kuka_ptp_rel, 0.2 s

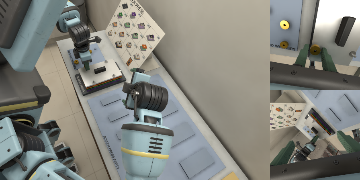R joints 132 71 -80 116 -57 69 90, 459 -225 1101, 20 66 -73, -60 -50 -62, 110. L joints 131 31 -99 118 97 -83 75, 419 96 924, 1 0 -100, -18 -98 0, 32. Torso joints 379. Base. Camera 219 -501 1631, 39 39 -83, 81 -58 10

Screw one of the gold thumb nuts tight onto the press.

R: PTP_REL {A1 0.22, A2 -0.01, A3 0.13, A4 -0.01, A5 0.08, A6 0.16, A7 0.13}
L: PTP_REL {A1 1.91, A2 -0.37, A3 -1.77, A4 -0.10, A5 1.15, A6 1.39, A7 22.22}
SET_torso({t1 -1.3})
